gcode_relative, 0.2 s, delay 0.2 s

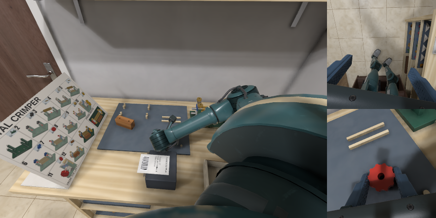R 414 -385 25, 38 -60 -70, -85 -53 0, 48. L 360 329 298, 0 0 -100, 49 -87 0, 110. Base. Head -42 41. Camera 92 -56 593, 56 -51 -66, -67 -74 0

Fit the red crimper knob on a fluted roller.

T1 G91 G1 X5.6 Y-10.2 Z6.8 A5.6 B5.9 C9.0 S37.7
